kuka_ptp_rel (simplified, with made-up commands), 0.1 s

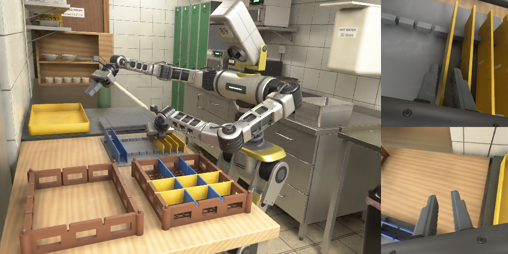R joints 90 77 -78 86 -88 52 -3, 574 -448 227, 75 16 -64, 21 -98 0, 20. L joints 63 -2 -77 79 -96 57 -33, 364 -229 44, -17 -70 -69, -97 24 0, 20. Torso joints 422. Base. Camera 1075 920 497, -60 -75 -28, -79 61 6

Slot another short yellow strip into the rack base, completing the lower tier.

L: GRIP(0.3)
